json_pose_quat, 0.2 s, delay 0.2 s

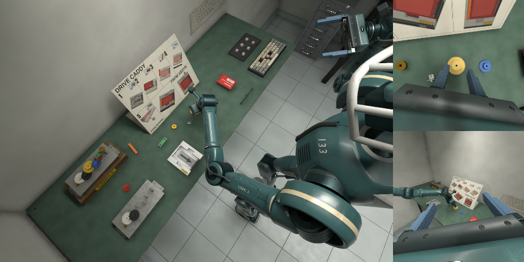R 283 -300 459, 77 61 -18, 63 -72 28, 110. L 607 -13 61, 43 -17 -89, -36 -93 1, 42. Base. Camera 267 402 961, 26 -31 -91, -79 -62 -2
{"right": {"position": [0.283, -0.300, 0.459], "rotation": [0.120, -0.682, -0.354, -0.629], "gripper": 0.110}, "left": {"position": [0.607, -0.013, 0.061], "rotation": [0.048, 0.954, -0.179, 0.234], "gripper": 0.042}, "base": [0.000, 0.000, 0.000]}

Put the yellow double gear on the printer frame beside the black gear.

{"right": {"position": [0.283, -0.300, 0.460]}, "left": {"position": [0.610, -0.012, 0.055], "rotation": [0.049, 0.955, -0.178, 0.235], "gripper": 0.039}}
